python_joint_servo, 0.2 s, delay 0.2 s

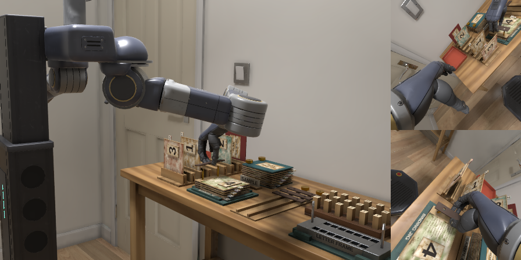R joints 37 78 -88 88 99 -70 -47, 458 -69 89, 1 -12 -99, -8 99 -12, 17, tips 15 32 124, 24 64 125, 6 64 125, -10 41 59, -22 42 51. L joints 88 79 -45 131 98 -103 27, 307 276 259, -12 0 -99, -96 24 12, 96, tips 15 12 123, 21 -106 124, 4 -106 125, -13 -107 122, -28 -104 102. Torso joints 568. Base. Camera -396 -1170 443, 57 80 -18, 81 -58 2
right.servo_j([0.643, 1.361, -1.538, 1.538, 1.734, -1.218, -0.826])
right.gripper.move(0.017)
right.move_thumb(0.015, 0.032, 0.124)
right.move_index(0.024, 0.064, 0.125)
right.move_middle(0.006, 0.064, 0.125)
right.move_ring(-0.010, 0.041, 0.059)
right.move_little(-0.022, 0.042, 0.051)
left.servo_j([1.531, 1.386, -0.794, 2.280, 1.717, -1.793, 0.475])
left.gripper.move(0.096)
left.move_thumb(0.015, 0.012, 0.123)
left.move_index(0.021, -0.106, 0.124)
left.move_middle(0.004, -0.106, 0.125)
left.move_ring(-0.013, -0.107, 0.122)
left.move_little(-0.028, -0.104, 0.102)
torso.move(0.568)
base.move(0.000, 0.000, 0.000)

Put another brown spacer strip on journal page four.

right.servo_j([0.623, 1.377, -1.576, 1.533, 1.712, -1.204, -0.794])
right.gripper.move(0.003)
right.move_thumb(0.016, 0.044, 0.120)
right.move_index(0.023, 0.058, 0.123)
right.move_middle(0.006, 0.058, 0.122)
right.move_little(-0.021, 0.041, 0.052)
left.servo_j([1.532, 1.384, -0.795, 2.281, 1.716, -1.793, 0.474])
